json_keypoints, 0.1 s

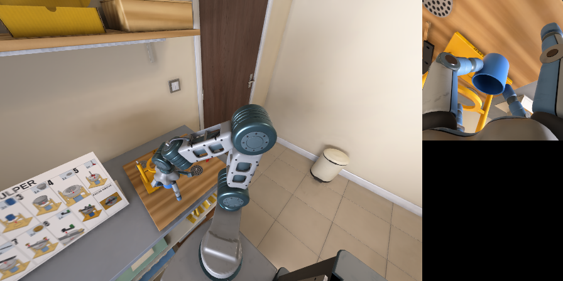R 421 -16 113, 35 -3 -94, 10 100 1, 51, tips 0 -34 157, 103 0 153, 0 35 157, -103 0 153. Base. Camera 0 104 701, 54 -52 -66, -70 -72 0
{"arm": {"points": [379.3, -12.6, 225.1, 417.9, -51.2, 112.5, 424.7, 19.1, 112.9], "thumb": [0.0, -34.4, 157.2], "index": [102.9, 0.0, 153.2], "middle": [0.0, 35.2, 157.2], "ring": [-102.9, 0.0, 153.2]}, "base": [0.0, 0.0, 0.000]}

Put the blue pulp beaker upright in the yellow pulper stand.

{"arm": {"points": [388.6, -13.2, 219.8, 428.6, -45.2, 107.7, 433.9, 10.4, 107.7], "thumb": [0.0, -29.7, 155.9], "index": [102.7, 0.0, 153.3], "middle": [0.0, 27.2, 155.0], "ring": [-102.6, 0.0, 153.3]}}
